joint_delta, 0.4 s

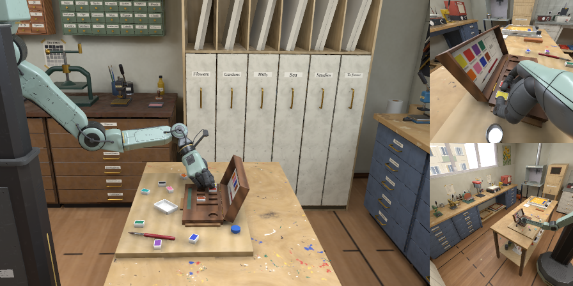R joints 76 32 62 -45 -77 121, 103 -711 44, 0 -56 -83, -100 1 -1, 8, tips 22 36 129, 24 73 130, 8 54 76, -14 51 68. Torso joints 714. Base. Camera -1185 -665 713, 94 -4 -35, -3 -100 1

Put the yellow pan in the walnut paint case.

R500500502501498498503t500498500i499503500m500500500r500499500
